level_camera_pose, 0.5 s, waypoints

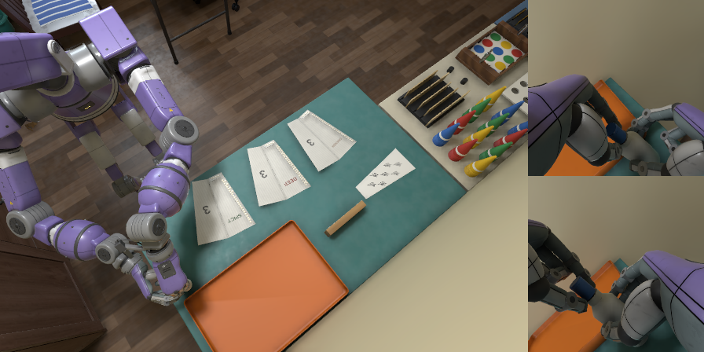R -241 959 29, 97 25 3, 2 2 -100, 30, tips 15 23 124, 24 68 125, 6 69 125, -10 43 56. L -235 911 30, 4 99 -10, -40 11 91, 5, tips 6 -32 123, 16 -60 125, 6 -45 62, -10 -43 56. Base. Camera 1021, 1 93 36, 100 -1 0
R440740257597525503502502400030t500500500i500500500m500500500r500500500 L441728258504599490460511591005t500500500i500500500m500500500r500500500 B500500500

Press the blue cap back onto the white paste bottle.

R440740257597525503502503400015t505534487i498482494m500485494 L441723258504599490460510591017t508508502i499491500m500502510r500503509
